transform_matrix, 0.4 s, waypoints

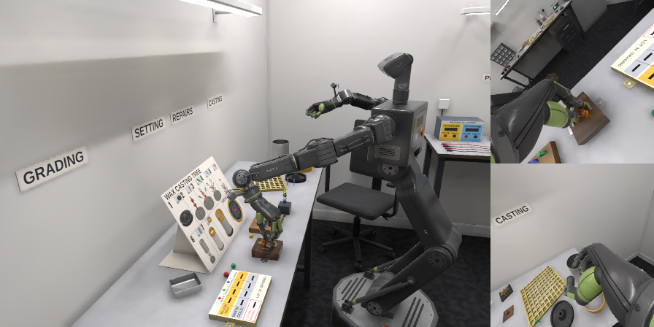R 509 -97 319, 28 77 -57, 94 -35 -1, 8, tips 18 30 106, 18 64 107, 6 43 74, -10 40 66, -21 39 59. L 230 728 65, -2 2 -100, 99 14 -1, 5, tips 14 -38 125, 24 -54 124, 6 -62 126, -10 -41 66, -21 -39 60. Base. Camera -374 1608 697, 59 -74 -32, -79 -61 -3
right matrix: 0.206 0.937 0.282 0.509 0.536 -0.349 0.769 -0.097 0.819 -0.007 -0.574 0.319; gripper: 0.008; thumb: 0.018 0.030 0.106; index: 0.018 0.064 0.107; middle: 0.006 0.043 0.074; ring: -0.010 0.040 0.066; little: -0.021 0.039 0.059
left matrix: -0.136 0.991 -0.016 0.230 0.990 0.137 0.022 0.728 0.024 -0.013 -1.000 0.065; gripper: 0.005; thumb: 0.014 -0.038 0.125; index: 0.024 -0.054 0.124; middle: 0.006 -0.062 0.126; ring: -0.010 -0.041 0.066; little: -0.021 -0.039 0.060
base: 0.000 0.000 0.000

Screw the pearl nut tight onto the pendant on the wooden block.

right matrix: 0.205 0.937 0.282 0.509 0.536 -0.349 0.769 -0.097 0.819 -0.007 -0.574 0.320; index: 0.018 0.063 0.107
left matrix: 0.309 0.951 -0.011 0.231 0.951 -0.309 0.005 0.724 0.001 -0.012 -1.000 0.059; gripper: 0.000; thumb: 0.015 -0.049 0.121; index: 0.022 -0.050 0.124; middle: 0.006 -0.057 0.123; ring: -0.010 -0.041 0.063; little: -0.020 -0.039 0.057
